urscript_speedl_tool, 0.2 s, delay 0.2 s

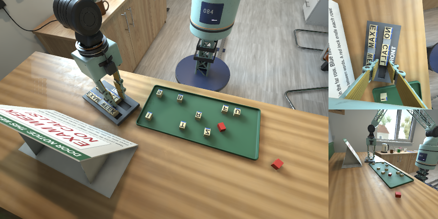R -227 545 436, 0 100 0, 63 0 78, 38. Camera 592, -4 83 56, 100 5 0

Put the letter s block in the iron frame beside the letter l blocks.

speedl(in_tool([-0.067, 0.075, -0.069, 0.01, 0.00, -0.19]), a=5)
rq_move(200)
